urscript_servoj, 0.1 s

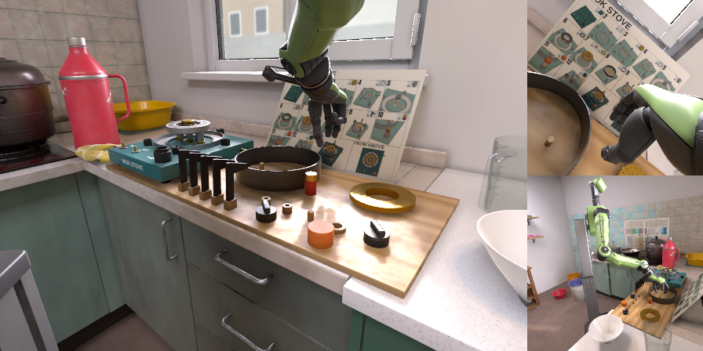R joints -15 42 84 -42 63, 391 -516 929, 7 -12 -99, 73 -67 13, 44, tips 15 17 124, 24 76 125, 6 77 125, -10 40 66. Torso joints 932. Base. Camera -286 -295 1097, 93 -10 -35, -12 -99 -2
servoj([-0.2683, 0.7304, 1.4743, -0.7409, 1.1031])
rq_move(137)
set_thumb([0.015, 0.017, 0.124])
set_index([0.024, 0.076, 0.125])
set_middle([0.006, 0.077, 0.125])
set_ring([-0.010, 0.040, 0.066])
set_torso([0.932])
set_base([0.000, 0.000, 0.0000])

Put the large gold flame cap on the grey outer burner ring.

servoj([-0.3798, 0.7759, 1.4337, -0.5819, 1.1588])
set_ring([-0.010, 0.041, 0.066])
set_base([0.000, 0.000, -0.0006])
